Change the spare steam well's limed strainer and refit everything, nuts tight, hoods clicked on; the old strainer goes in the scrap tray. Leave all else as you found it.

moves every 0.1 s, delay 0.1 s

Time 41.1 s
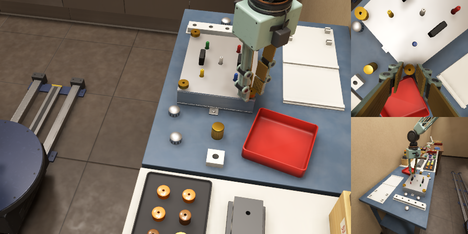C548 R545680432500600500588500547035e455522453

R500500500500541500500
R500500500500541500500
R500500500500542500500
R500500500500537500479
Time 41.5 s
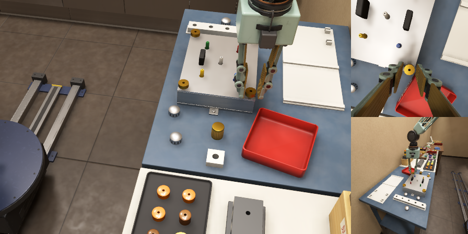C548 R545680432500600500599500488035e455522453

R500500500500522500500
hold
hold
hold
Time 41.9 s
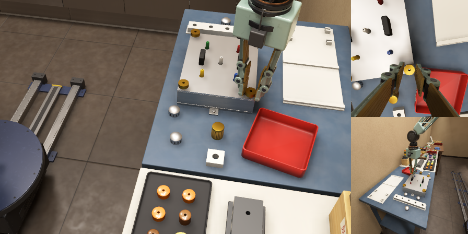C548 R545680432499600500589500454026e455522453

hold
R500500500500495500500
R500500500500480500500
R500500500500465500500
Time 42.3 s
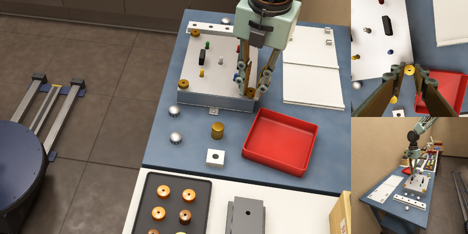C548 R545680432500600500590500457025e455522453

R500499500500458500500
R500499500500458500500
R500499500500458500500
R500499500500459500500
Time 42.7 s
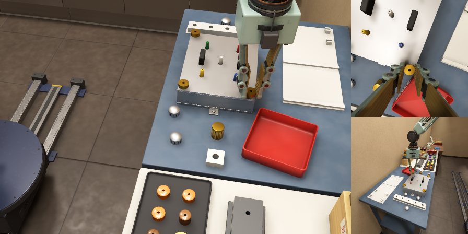C548 R545680432500600500599500511025e455522453

R500499500500459500500
R500499500500458500500
R500499500500458500500
R500499500500458500500
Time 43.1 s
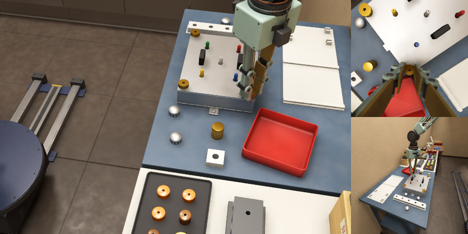C548 R545680432500600500576500565025e455522453

R500499500500458500500
R500499500500458500500
R500499500500458500500
R500499500500458500500
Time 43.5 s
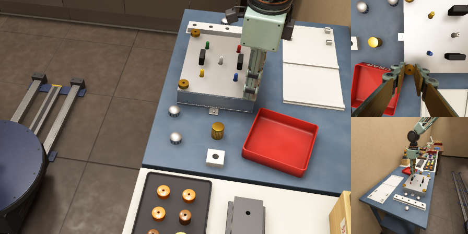C548 R545680432500600500524500597025e455522453

R500498500500458500500
R500498500500458500500
R500498500500458500500
R500498500500459500500
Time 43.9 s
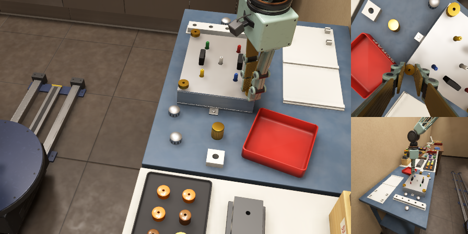C548 R545680432500600500456500590025e455522453

R500498500500459500500
R500498500500458500500
R500498500500458500500
R500498500500458500500
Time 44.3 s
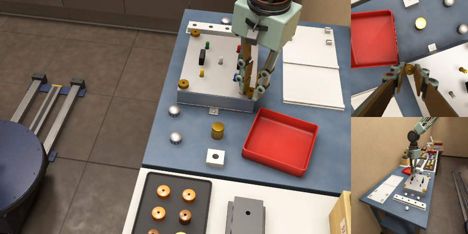C548 R545680432500600500417500556025e454522453

R500498500500459500500
R500498500500458500500
R500498500500458500500
R500498500500458500500
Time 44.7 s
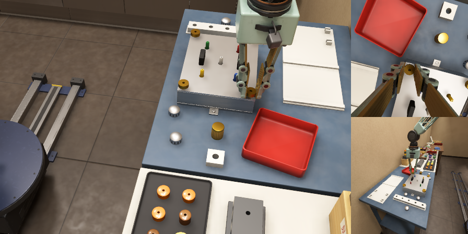C548 R545680432500600500400500498025e454522453

R500497500500459500500
R500497500500458500500
R500497500500458500500
R500497500500458500500
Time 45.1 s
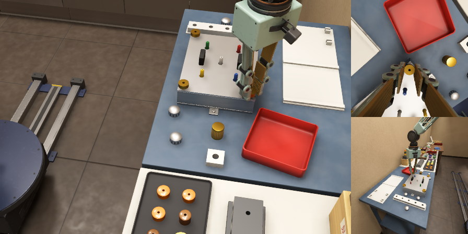C548 R545680432500600500420500441025e454522453

R500497500500466500500
R500497500500482500500
hold
hold
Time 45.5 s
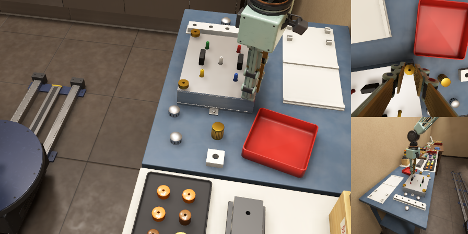C548 R545680432500600500455500411025e455522453

R500498500500500500510
R500500500500503500500
R500500500500517500500
R500500500500533500500
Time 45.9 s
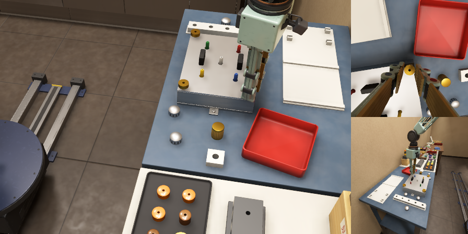C548 R545680432500600500452500412035e455522453

R499500500500541500500
R499501500500542500500
R500500500500542500500
R500500500500542500500
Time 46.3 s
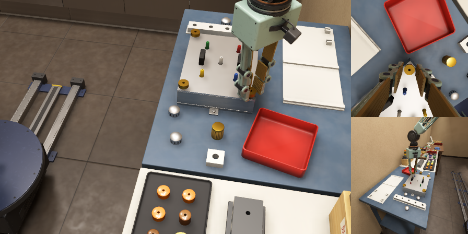C548 R545680432500600500411500454035e454522453

R500500500500542501500
R500500500500542501500
R500501500500541500500
R500500500500541500500
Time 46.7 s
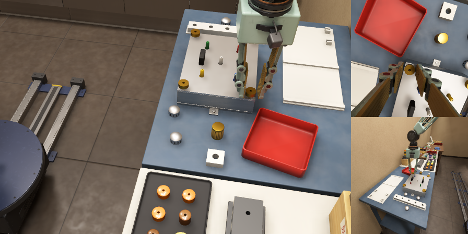C548 R545680432500600500401500513035e455522453

R500499500500542500500
R500500500500542500500
R499501500500542500500
R500500500500542500500
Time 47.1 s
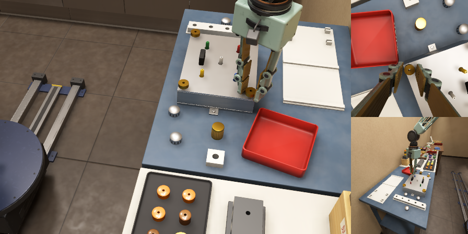C548 R545680432500600500426500568035e455522453

R501500500500542500500
R500500500500541500500
R500500500500541500500
R500500500500542500500
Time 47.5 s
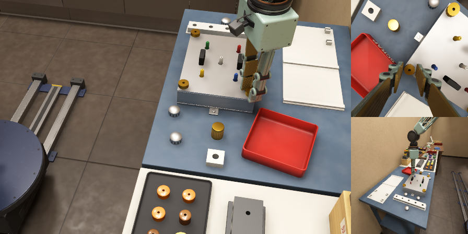C548 R545680432500600500479500598035e455522453

R500500500500542500500
R500500500500542500500
R500500500500541500500
R500500500500541500500
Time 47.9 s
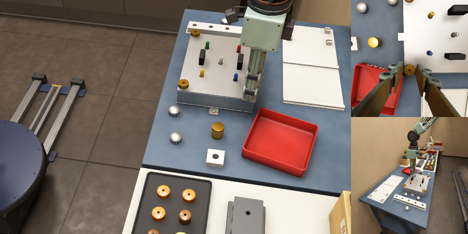C548 R545680432500600500539500592035e455522453

R500500500500541500500
R500500500500542500500
R500500500500542500500
R500500500500542500500
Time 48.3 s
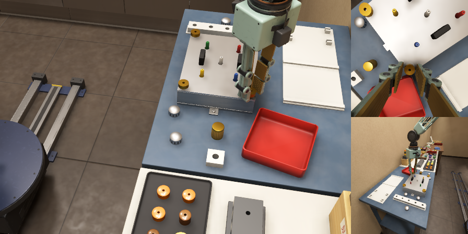C548 R545680432500600500585500553035e455522453

R500500500500541500500
R500500500500542500500
R500500500500542500500
R500500500500541500500
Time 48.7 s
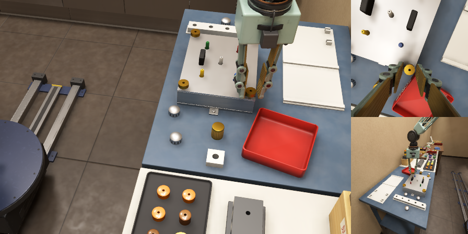C548 R545680432500600500600500495035e455522453

R500500500500536500479
R500500500500522500500
R500500500
hold
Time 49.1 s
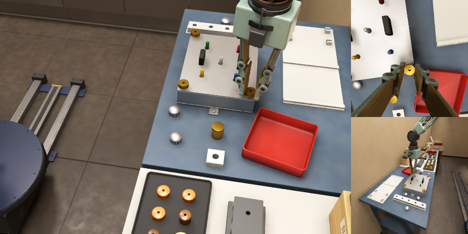C548 R545680432500600500589500454025e455522453

hold
hold
R500500500500495500500
R500500500500480500500
R500499500500465500500
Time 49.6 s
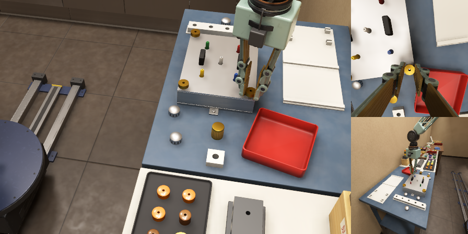C548 R545680432500600500590500457025e455522453

R500499500500459500500
R500499500500458500500
R500499500500458500500
R500499500500458500500
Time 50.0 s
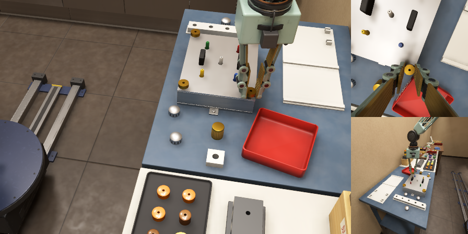C548 R545680432500600500598500518025e455522453

R500499500500458500500
R500499500500458500500
R500499500500459500500
R500499500500458500500
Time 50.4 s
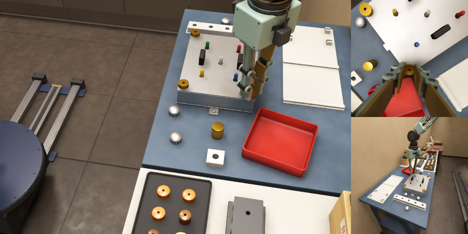C548 R545680432500600500575500566025e455522453

R500499500500458500500
R500499500500458500500
R500499500500458500500
R500498500500459500500
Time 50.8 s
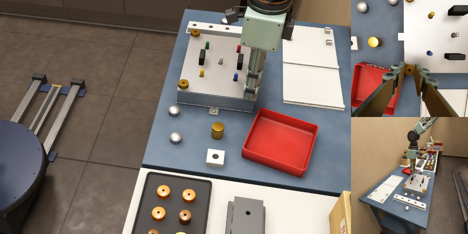C548 R545680432500600500516500599025e454522453

R500498500500459500500
R500498500500458500500
R500498500500458500500
R500498500500458500500
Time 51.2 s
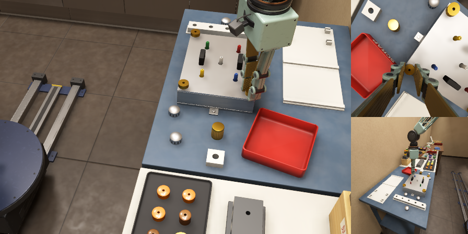C548 R545680432500600500457500590025e454522453

R500498500500458500500
R500498500500458500500
R500498500500458500500
R500498500500459500500
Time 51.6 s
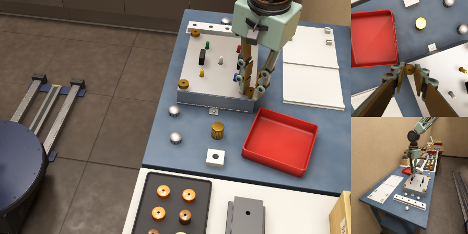C548 R545680432500600500417500555025e454522453

R500498500500458500500
R500498500500458500500
R500498500500458500500
R500497500500459500500
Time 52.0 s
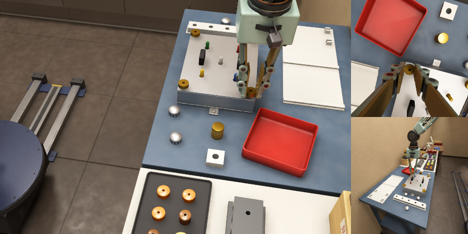C548 R545680432500600500400500497025e455522453

R500497500500458500500
R500497500500458500500
R500497500500458500500
R500497500500458500500
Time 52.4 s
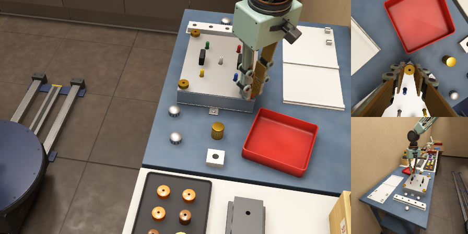C548 R545680432500600500419500441025e455522453

R500497500500466500500
R500497500500482500500
hold
hold
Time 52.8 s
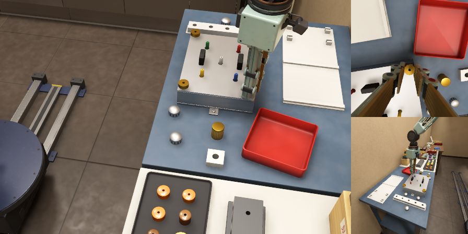C548 R545680432500600500455500411025e455522453

R500498500500500500510
R500499500500503500500
R500500500500517500500
R500501500500532500500
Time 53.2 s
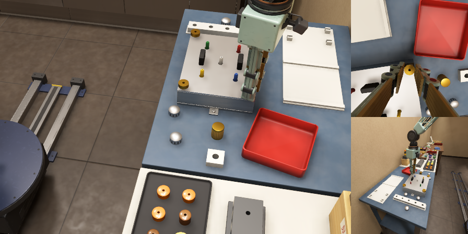C548 R545680432500600500454500411035e455522453

R500502500500540500500
R499500500500542500500
R499500500500542500500
R500500500500541500500
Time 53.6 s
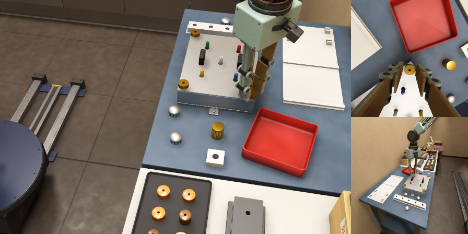C548 R545680432500600500415500447035e455522453

R500501500500541500500
R500500500500541500500
R500500500500541500500
R500500500500541500500
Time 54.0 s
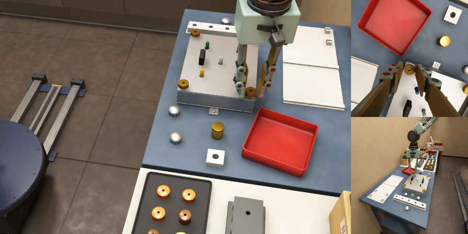C548 R545680432500600500400500504035e454522453

R500500500500541500500
R500500500500541500500
R500500500500542501500
R500500500500542501500
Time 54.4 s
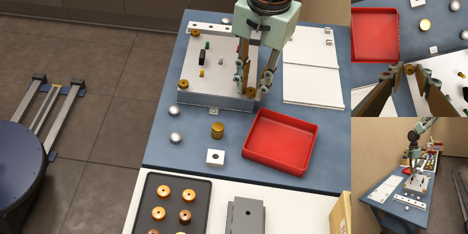C548 R545680432500600500420500560035e454522453

R500500500500541500500
R500500500500541500500
R500500500500541500500
R500500500500541500500
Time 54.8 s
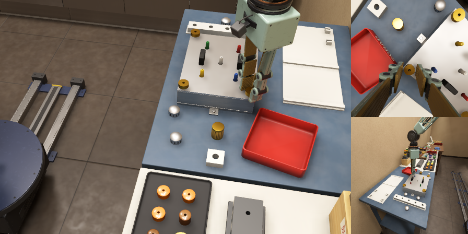C548 R545680432500600500469500595035e455522453

R500500500500541500500
R500499500500541500500
R500500500500541500500
R500500500500541500500
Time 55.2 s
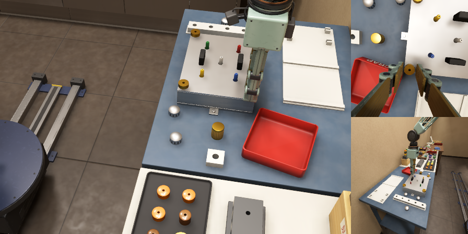C548 R545680432500600500528500596035e455522453

R500500500500541500500
R500501500500541500500
R500500500500541500500
R500500500500541500500
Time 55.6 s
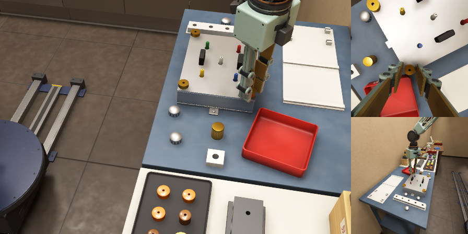C548 R545680432500600500582500557035e455522453

R500500500500541500500
R500500500500541500500
R500500500500541500500
R500500500500541500500
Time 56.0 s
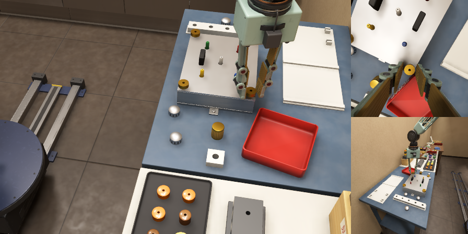C548 R545680432500600500600500501035e455522453

R500499500500542500500
R500499500500542500500
R500500500500541500500
R500501500500541500500
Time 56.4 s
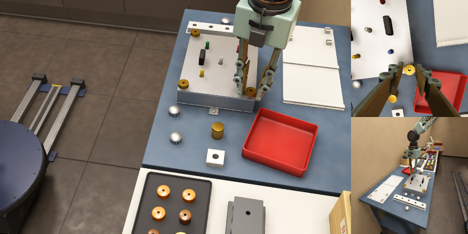C548 R545680432500600500586500450035e455522453

R500500500500541500500
R500500500500541500479
R500500500500530500500
R500500500500514500500
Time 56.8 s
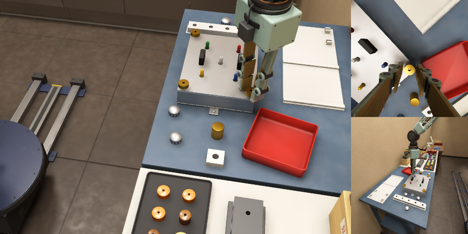C548 R545680432500600500543500410035e455522453

R500500500
hold
hold
R500500500500483500500
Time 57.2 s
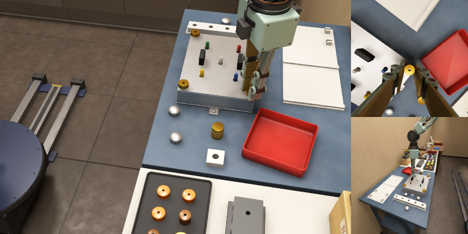C548 R545680432500600500531500405025e455522453

R500500500500466500500
R500500500500459500500
R500500500500459500500
R500500500500459500500
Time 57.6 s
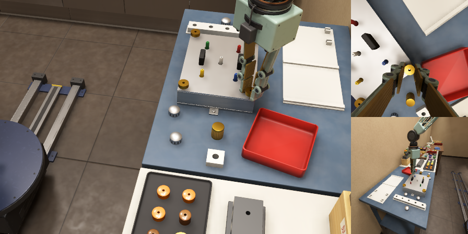C548 R545680432500600500570500429025e455522453

R500500500500459500500
R500499500500459500500
R500499500500459500500
R500499500500459500500
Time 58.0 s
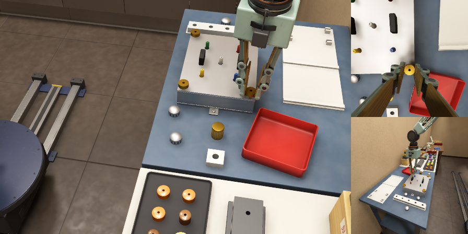C548 R545680432500600500596500474025e455522453

R500499500500459500500
R500499500500459500500
R500499500500458500500
R500499500500459500500
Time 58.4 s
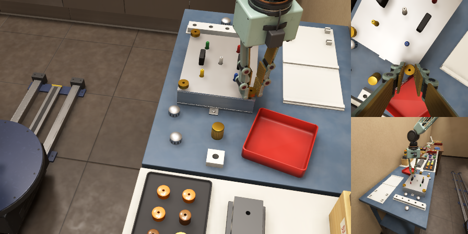C548 R545680432500600500594500533025e455522453

R500499500500459500500
R500499500500459500500
R500499500500458500500
R500499500500458500500
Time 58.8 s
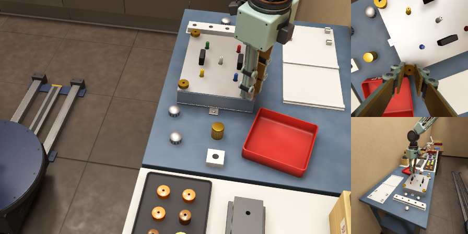C548 R545680432500600500559500581025e455522453

R500499500500459500500
R500499500500459500500
R500499500500459500500
R500498500500459500500
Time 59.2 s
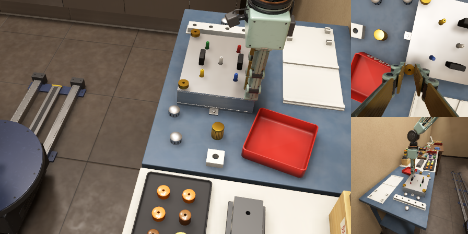C548 R545680432500600500502500600025e455522453

R500498500500459500500
R500498500500459500500
R500498500500459500500
R500498500500459500500
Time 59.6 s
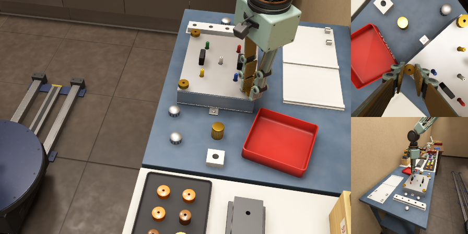C548 R545680432500600500445500584025e454522453

R500498500500459500500
R500498500500459500500
R500498500500459500500
R500498500500458500500
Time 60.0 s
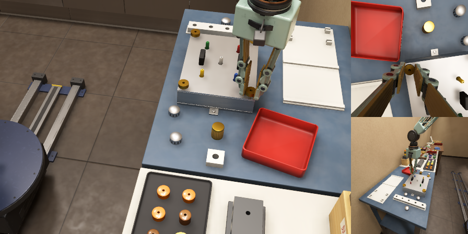C548 R545680432500600500405500531025e454522453

R500498500500458500500
R500498500500459500500
R500498500500459500500
R500498500500459500500
